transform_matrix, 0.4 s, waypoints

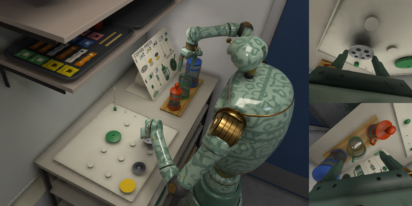R 419 -339 236, 5 11 -99, 35 93 12, 110. L 414 113 51, 27 -42 -87, 85 53 0, 72. Base. Camera 5 1010 1165, 30 -68 -66, -89 -46 6
right matrix: -0.934 0.355 0.047 0.419 0.358 0.928 0.106 -0.339 -0.006 0.116 -0.993 0.236; gripper: 0.110
left matrix: -0.459 0.847 0.268 0.414 0.736 0.532 -0.419 0.113 -0.498 0.005 -0.867 0.051; gripper: 0.072
base: 0.000 0.000 0.000

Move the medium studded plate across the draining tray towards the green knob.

right matrix: -0.993 -0.081 0.089 0.420 -0.061 0.975 0.214 -0.238 -0.104 0.207 -0.973 0.214
left matrix: -0.466 0.842 0.272 0.403 0.732 0.539 -0.417 0.067 -0.497 0.005 -0.868 0.029; gripper: 0.069
